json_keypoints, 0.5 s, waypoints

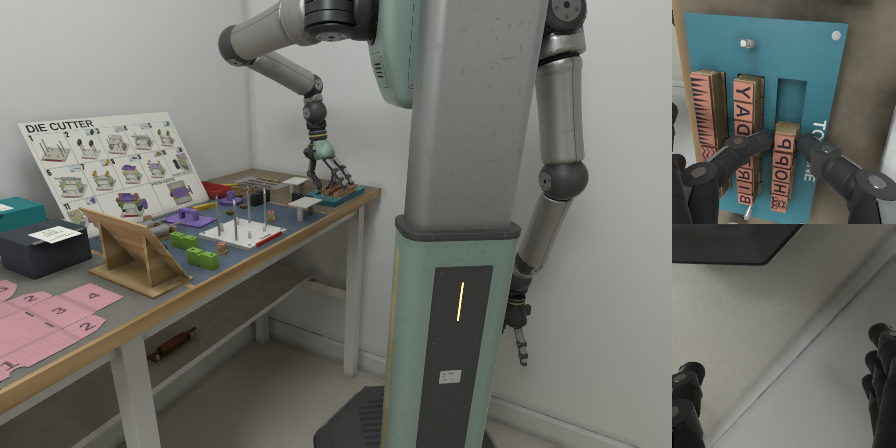R 150 -333 434, 1 -5 -100, 99 11 0, 126, tips 0 -75 145, 23 74 147, 0 74 147, -23 74 147. L 477 207 862, -11 -13 -99, 58 80 -17, 20, tips 0 20 145, 23 -87 141, 0 -17 147, -23 -88 140. Base. Camera -861 334 1207, 93 -12 -34, -12 -99 2
{"right": {"points": [149.7, -327.0, 553.5, 77.8, -341.0, 433.6, 223.1, -325.5, 433.7], "thumb": [0.0, -75.4, 145.1], "index": [23.0, 73.7, 146.7], "middle": [0.0, 73.7, 146.7], "ring": [-23.0, 73.7, 146.7]}, "left": {"points": [490.0, 223.0, 979.9, 488.7, 222.8, 858.3, 465.8, 191.1, 865.0], "thumb": [0.0, 19.9, 145.1], "index": [23.0, -86.7, 140.9], "middle": [0.0, -17.4, 147.1], "ring": [-23.0, -87.6, 140.1]}, "base": [0.0, 0.0, 0.000]}

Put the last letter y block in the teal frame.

{"right": {"points": [149.6, -327.2, 553.6, 77.6, -341.0, 433.7, 222.9, -325.5, 433.7], "thumb": [0.0, -75.3, 145.1], "index": [23.0, 73.6, 146.8], "middle": [0.0, 73.6, 146.8], "ring": [-23.0, 73.6, 146.8]}, "left": {"points": [483.3, 228.3, 989.7, 482.7, 229.0, 867.9, 458.5, 195.5, 875.0], "thumb": [0.0, 22.2, 145.1], "index": [23.0, -99.8, 131.2], "middle": [0.0, -20.2, 147.0], "ring": [-23.0, -99.6, 131.8]}, "base": [0.2, 0.2, 0.000]}
